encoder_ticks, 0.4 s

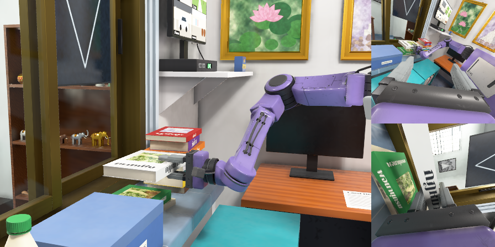R joints 90 76 53 105 -47 100 5, 545 -556 145, 66 -75 1, -1 0 100, 33. L joints 134 42 34 94 59 -86 106, 495 91 376, -21 -97 -7, -96 20 21, 94. Torso joints 787. Camera 963 394 410, -45 -88 -14, -89 45 1
3072,2912,2651,3244,1509,3185,2108,33,3570,2530,2439,3115,2722,1068,3250,94,787

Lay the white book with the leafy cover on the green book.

2974,2822,2643,3148,1487,3220,2195,22,3573,2534,2437,3118,2721,1068,3250,94,786
